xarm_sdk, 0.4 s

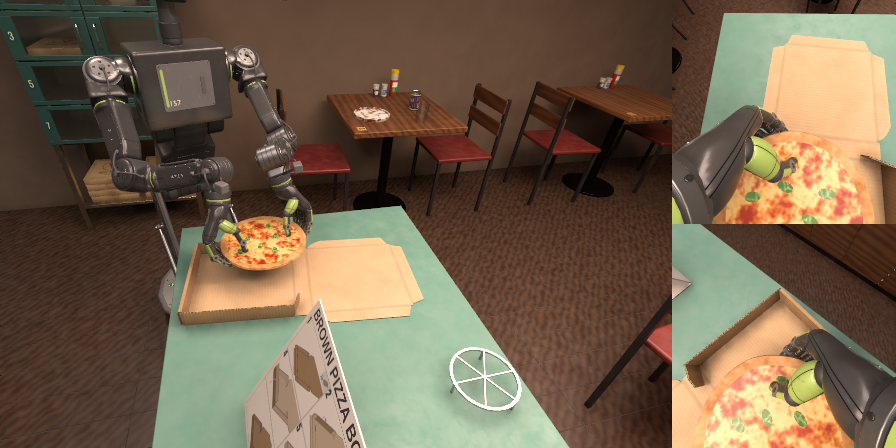R 620 -86 91, 44 42 -79, 1 -89 -46, 36, tips 16 22 124, 21 76 125, 4 70 125, -12 67 122, -28 71 109. L 621 92 91, 44 -42 -80, -1 -89 46, 35, tips 16 -23 124, 21 -76 126, 4 -69 125, -12 -67 122, -28 -72 109. Base. Camera 1371 -330 742, -65 49 -58, 58 82 4
right.set_servo_cartesian([619.9, -86.2, 90.7, -149.8, -23.1, -12.5])
right.set_gripper_position(315)
right.move_thumb(16.4, 22.2, 124.0)
right.move_index(20.6, 75.5, 125.4)
right.move_middle(4.2, 70.1, 125.0)
right.move_ring(-12.3, 67.3, 121.6)
right.move_little(-28.1, 71.2, 109.4)
left.set_servo_cartesian([621.0, 91.5, 90.8, 150.1, -23.0, 12.0])
left.set_gripper_position(307)
left.move_thumb(16.1, -22.7, 123.7)
left.move_index(20.9, -75.6, 125.6)
left.move_middle(4.1, -69.2, 125.2)
left.move_ring(-12.3, -67.0, 121.6)
left.move_little(-27.8, -71.8, 108.7)
base.move(0.0, 0.0, 0.0)

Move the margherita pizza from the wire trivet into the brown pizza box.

right.set_servo_cartesian([620.4, -88.9, 90.2, -150.0, -23.0, -12.6])
right.set_gripper_position(186)
right.move_thumb(15.4, 25.6, 123.3)
right.move_index(20.7, 71.1, 125.1)
right.move_middle(3.7, 70.8, 124.3)
right.move_ring(-12.3, 67.2, 121.6)
right.move_little(-27.9, 69.9, 109.4)
left.set_servo_cartesian([621.4, 88.1, 91.2, 150.7, -23.1, 11.8])
left.set_gripper_position(178)
left.move_thumb(15.0, -26.1, 123.1)
left.move_index(21.3, -70.0, 124.6)
left.move_middle(4.1, -69.7, 125.2)
left.move_ring(-12.3, -66.5, 121.5)
left.move_little(-27.8, -71.4, 108.6)
base.move(1.8, -95.5, 6.3)
